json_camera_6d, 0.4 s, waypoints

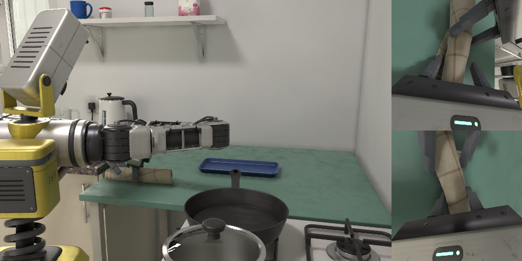R -217 155 1384, -11 74 66, 23 -63 74, 44. L -281 154 1403, 64 74 -23, -26 -8 -96, 68. Base. Camera 484, -1 -98 -21
{"right": {"position": [-0.217, 0.155, 1.384], "rotation": [-0.967, -0.234, 0.103, 0.231, -0.626, 0.745], "gripper": 0.044}, "left": {"position": [-0.281, 0.154, 1.403], "rotation": [0.726, -0.673, -0.141, -0.258, -0.077, -0.963], "gripper": 0.068}, "base": [0.000, 0.000, 0.000]}

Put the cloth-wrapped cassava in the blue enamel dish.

{"right": {"position": [-0.217, 0.149, 1.386], "rotation": [-0.925, -0.288, 0.246, 0.264, -0.026, 0.964], "gripper": 0.028}, "left": {"position": [-0.282, 0.149, 1.401], "rotation": [0.639, -0.616, -0.462, -0.261, 0.391, -0.883], "gripper": 0.056}, "base": [0.000, 0.000, 0.000]}
